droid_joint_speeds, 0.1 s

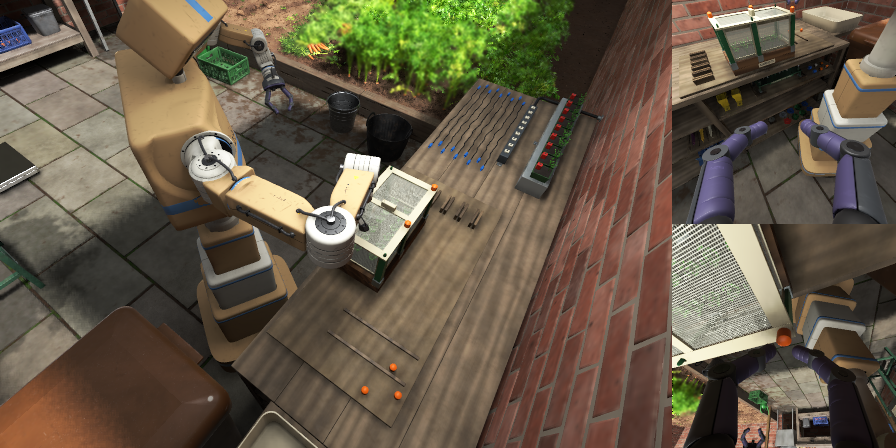R joints 96 64 -96 117 -73 15 -42, 324 -293 259, -4 34 -94, -99 -13 -1, 18, tips 0 -17 146, 0 17 146. L joints 78 65 -101 72 -54 60 106, 370 340 239, 1 -86 -51, -100 -1 0, 38, tips 0 28 146, 0 -27 146. Torso joints 649. Base. Camera 11 -858 1073, 29 54 -79, 90 -42 4

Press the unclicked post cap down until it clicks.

[0.00, 0.00, 0.00, 0.00, 0.00, 0.00, 0.00, 0.91, 0.000, 0.011, 0.000, 0.000, -0.010, 0.000, 0.00, 0.00, 0.00, 0.00, 0.00, 0.00, 0.00, 0.69, 0.000, 0.000, 0.000, 0.000, 0.000, 0.000, 0.000, 0.000, 0.000, 0.00]
